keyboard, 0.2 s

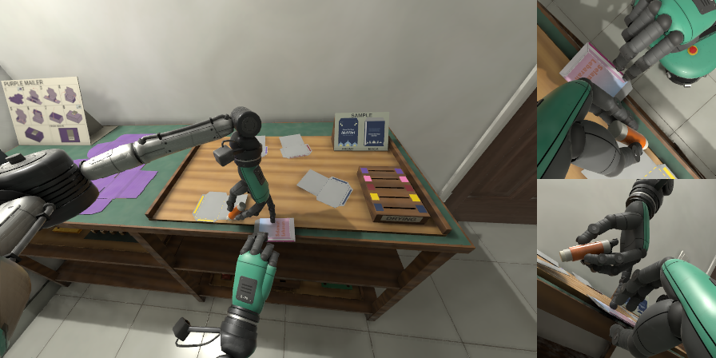R -51 426 233, 23 50 83, 14 -86 48, 23, tips 15 28 124, 24 65 125, 6 66 125, -10 40 66, -22 39 59. L -107 378 303, -63 78 -3, -74 -58 33, 12, tips 15 -31 124, 21 -59 127, 4 -58 126, -19 -140 103, -20 -37 55. Base. Head 18 29. Camera 1204, -5 67 74, 100 7 0

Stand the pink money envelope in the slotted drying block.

R> d4 w14 x3 index 0 1 1 L> x12
